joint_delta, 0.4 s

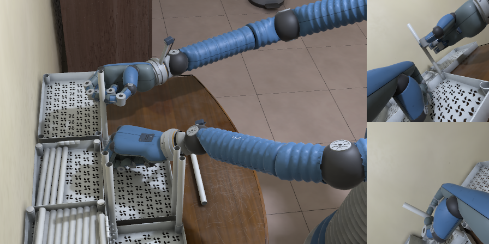R joints 50 31 129 60 -24 -10 -9, 993 -212 875, 43 91 0, 90 -42 -8, 0, tips 30 56 176, 33 90 179, 11 72 101, -19 69 90. L joints 78 4 73 52 -157 -26 80, 954 -107 707, 38 -16 -91, -84 35 -41, 0, tips 37 -70 129, 32 -77 198, 10 -70 120, -18 -65 106. Torso joints 166. Camera 989 1123 1978, -13 -73 -67, -99 15 4

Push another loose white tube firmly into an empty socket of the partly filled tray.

R501501498500500500501500t503516494i503485492m500500500r500499500 L523468444449651525420500t501500500i500500500m500500500r500500500
